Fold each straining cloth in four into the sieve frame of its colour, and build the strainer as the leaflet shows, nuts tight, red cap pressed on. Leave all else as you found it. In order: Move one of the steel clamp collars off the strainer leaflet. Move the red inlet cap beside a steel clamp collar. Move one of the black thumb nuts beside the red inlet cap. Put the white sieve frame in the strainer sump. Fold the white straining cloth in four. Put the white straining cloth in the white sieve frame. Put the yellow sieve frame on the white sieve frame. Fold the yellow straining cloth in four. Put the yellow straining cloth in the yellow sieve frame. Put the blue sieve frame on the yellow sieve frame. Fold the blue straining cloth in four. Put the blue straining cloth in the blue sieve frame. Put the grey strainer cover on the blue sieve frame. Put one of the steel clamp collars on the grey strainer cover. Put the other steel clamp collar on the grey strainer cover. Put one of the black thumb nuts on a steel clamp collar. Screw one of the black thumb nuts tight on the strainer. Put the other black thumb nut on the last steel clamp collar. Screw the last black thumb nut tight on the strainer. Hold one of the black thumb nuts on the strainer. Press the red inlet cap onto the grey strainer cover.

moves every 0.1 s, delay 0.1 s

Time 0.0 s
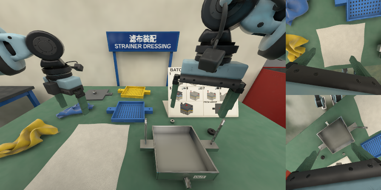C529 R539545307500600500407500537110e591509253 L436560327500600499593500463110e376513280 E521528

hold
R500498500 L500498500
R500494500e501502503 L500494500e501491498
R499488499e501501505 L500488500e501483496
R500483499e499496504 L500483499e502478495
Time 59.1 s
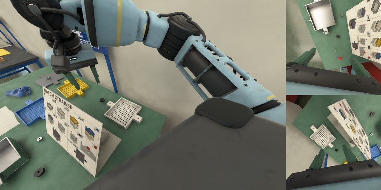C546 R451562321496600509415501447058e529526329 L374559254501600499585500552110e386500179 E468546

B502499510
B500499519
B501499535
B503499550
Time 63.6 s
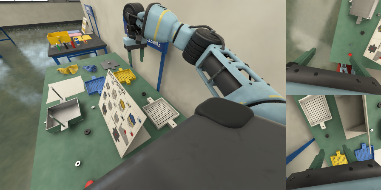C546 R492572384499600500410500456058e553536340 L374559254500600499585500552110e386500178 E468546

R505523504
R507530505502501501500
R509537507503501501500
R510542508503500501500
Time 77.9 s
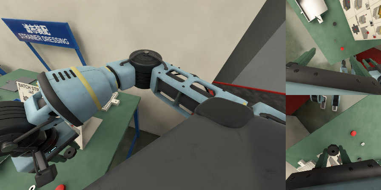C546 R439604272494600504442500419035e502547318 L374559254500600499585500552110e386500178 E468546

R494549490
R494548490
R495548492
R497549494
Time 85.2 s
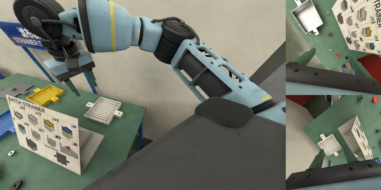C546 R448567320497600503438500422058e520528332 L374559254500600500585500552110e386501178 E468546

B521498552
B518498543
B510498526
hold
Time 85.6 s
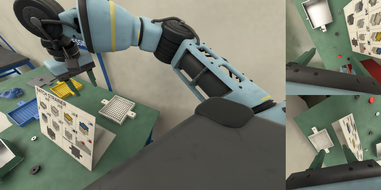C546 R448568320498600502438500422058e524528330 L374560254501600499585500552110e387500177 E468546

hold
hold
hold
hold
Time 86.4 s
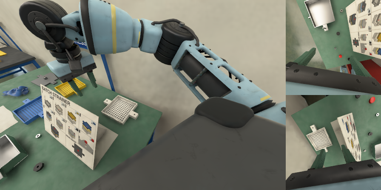C546 R448570321497600502439500421051e524530331 L374560254501600499585500552110e386501179 E468546

R502532521499494499500
R503536522500493499493
R503537520500494499500
R502538517500495499500
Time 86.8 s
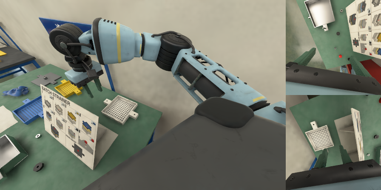C546 R449585331499600501447500415037e526539333 L374560254500600499585500552110e386501178 E468546

R501540513499496499500
R500541509500497500500
R500543505
R500543502500500500497
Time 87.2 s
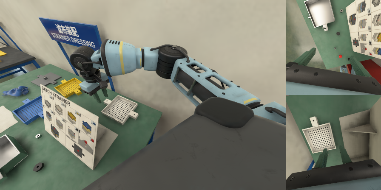C546 R450603336500600500452500412037e527549334 L374560254500600499585500552110e386501178 E468546

R500544501500500500497
R499543500
R500538500
R499529500
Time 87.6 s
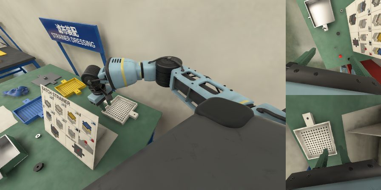C546 R450620336501600500452500412034e526557334 L374560254500600499585500552110e386501178 E468546

R499520500
R500514500
hold
R500502500
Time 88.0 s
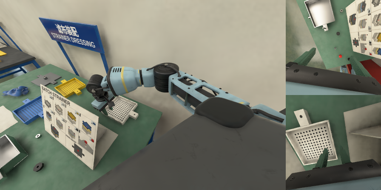C546 R450630336500600500452500412034e525562332 L374560254500600499585500552110e386501178 E468546

hold
hold
R500503500
R500507500
R500511500
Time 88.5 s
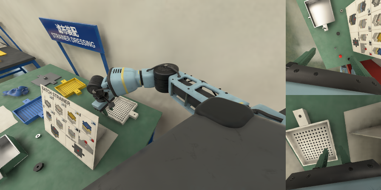C546 R450631336500600500452500412034e525562332 L374560254500600499585500552110e386501178 E468546

R500514501
R501517501
R501520500
R500521500
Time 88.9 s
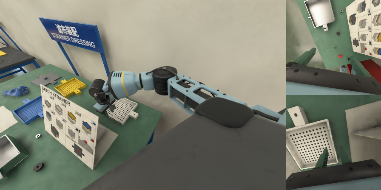C546 R450638336500600500452500412034e525567331 L374560254501600499585500552110e386501178 E468546

R500520500
R500517500
R500514501
R500510501
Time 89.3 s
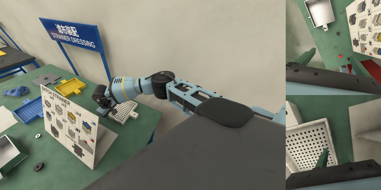C546 R450645336500600500452500412034e524570330 L374560254500600499585500552110e386501178 E468546

R501506500
R500503500
hold
R500500500
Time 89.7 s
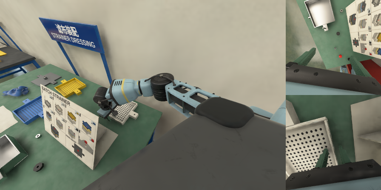C546 R450648336500600500452500412034e523572329 L374560254500600499585500552110e386501178 E468546

hold
R500500500500500500466
hold
R500500500
hold
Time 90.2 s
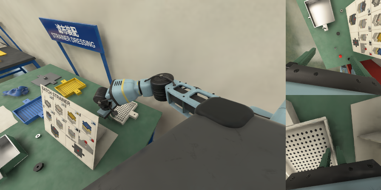C546 R450648336500600500452500412006e523571329 L374560254501600499585500552110e386501178 E468546

hold
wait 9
R500498500
R500495500
R500491501
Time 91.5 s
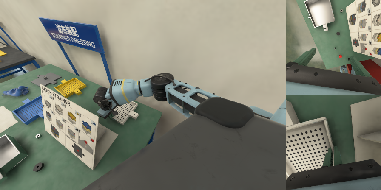C546 R450648336500600500452500412006e524571329 L374560254501600499585500552110e386501178 E468546

R500488501
R500485500
R500483500
R500485500
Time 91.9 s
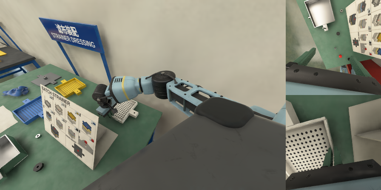C546 R450643337500600499452499412006e524569330 L374560254500600499585500552110e386501178 E468546

R500488500
R500492500
R500494500
hold
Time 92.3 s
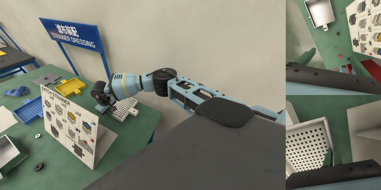C546 R450638336500600499452499412006e525566331 L374560254501600499585500552110e386501178 E468546

hold
hold
R500494500
R500487500
R500478500
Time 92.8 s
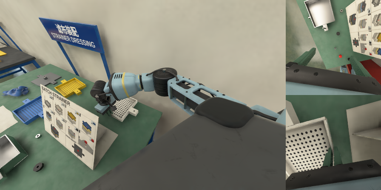C546 R450637336500600499452499412006e525566331 L374560254501600499585500552110e386501178 E468546

R501472500
R500465500
R500461500
R500460500501500499500
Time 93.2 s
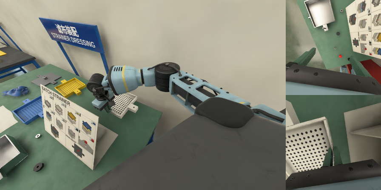C546 R450624336500600499452499412006e527558334 L374560254501600499585500552110e386500178 E468546

R500461500
R500460500
R500460500e501476500
R500460499e500476499
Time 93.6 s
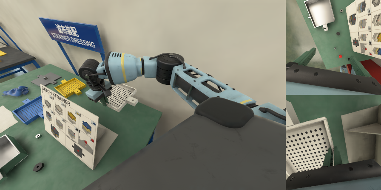C546 R450607336500600500452500412006e527549334 L374560254501600499585500552110e386500178 E468546

R500460499e500478499
R500461499e499480498
R500460500e499480497
R500459500e498479496
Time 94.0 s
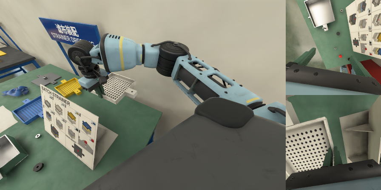C546 R450589336500600499452500412006e527540333 L374559254501600499585500552110e386500178 E468546

R500462500e497480495
R499463499501501500500e497479494
R499465499501503500500
R499475499501506499500
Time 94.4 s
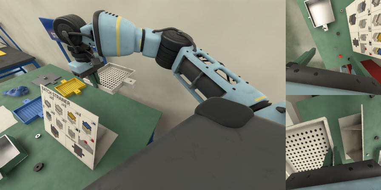C546 R450575336500600500451499413006e526533332 L374560254500600499585500552110e386500178 E468546

R498485499501509499500
R497492498501512500500
R497496497501514500500
R497498497501515500500
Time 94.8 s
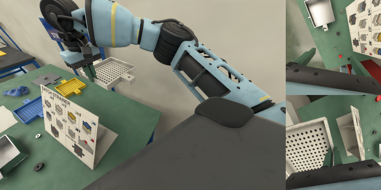C546 R449568335500600500440500420006e524529330 L374560254501600499585500552110e386501179 E468546

R497499497501515499500
R497499497501515499500
R497499497501515500500
R497498497501515500500
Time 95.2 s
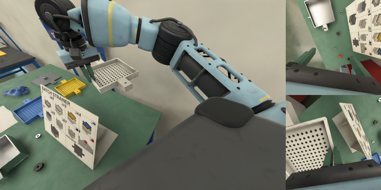C546 R447567334500600500421500439006e522529329 L374560254501600499585500552110e386501179 E468546

R497498497501515499500
R496498497500515499500
R496498497500514499500
R497498497501514499500
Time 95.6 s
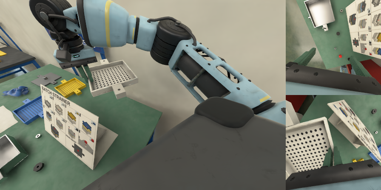C546 R446567333500600500409500459006e520528328 L374560254500600499585500552110e386501179 E468546

R498499496501515499500
R497499496500515500500
R497498497500515499500
R497498497500515499500
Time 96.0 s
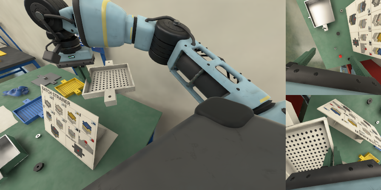C546 R444567331500600500402500481006e519527327 L374560254500600499585500552110e386501179 E468546

R497498497500515499500
R497499497500515499500
R497498497500515499500
R497498496501515499500
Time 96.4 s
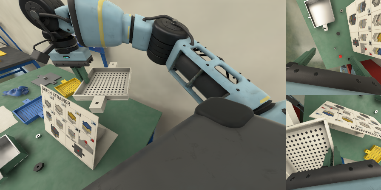C546 R443566330500600500400500504006e518527326 L374560254501600499585500552110e386501179 E468546

R497498497501515499500
R497499497500514499500
R498499497499515499500
R498499497500515499500
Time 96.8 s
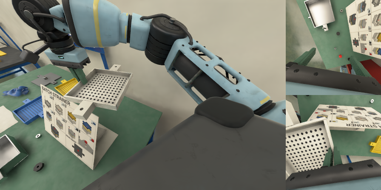C546 R441566329500600500404500527006e516526325 L374560254501600499585500552110e386501179 E468546

R497498497500515499500
R497498496500515499500
R497498496499515499500
R497498496499515499500
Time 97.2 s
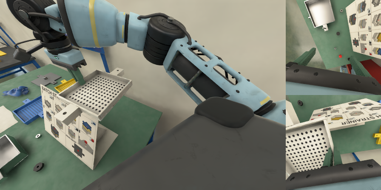C546 R440566328501600500411500546006e515526324 L374560254501600499585500552110e386501179 E468546

R497498497500515499500
R497498497500514500500
R497499497500514500500
R497499496499515499500e498496496
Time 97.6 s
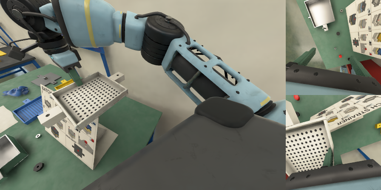C546 R438566326500600500424500566006e514525323 L374560254501600499585500552110e386501179 E468546

R497498496499515499500e497495495
R498498497499513499500
R498496498499510500500
R499502498499507499500
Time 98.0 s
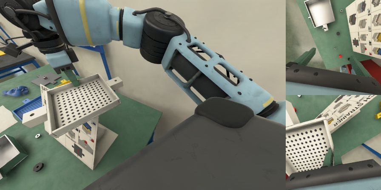C546 R437565325500600500442500582006e512524321 L374559254500600500585500552110e386501179 E468546

R499499499500504499500
R500498499499502499500
hold
R501499499499500500500
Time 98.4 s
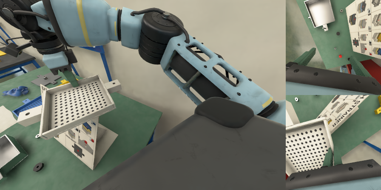C546 R436565324501600500447501585006e512523321 L374560254501600499585500552110e386501178 E468546

hold
R500499500
hold
B499500499
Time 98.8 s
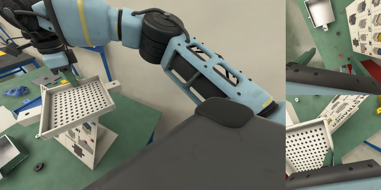C546 R436565324500600500447500585006e512523321 L374560254500600499585500552110e386501178 E468546

B496501489
B491503472
B485506455
B481507446
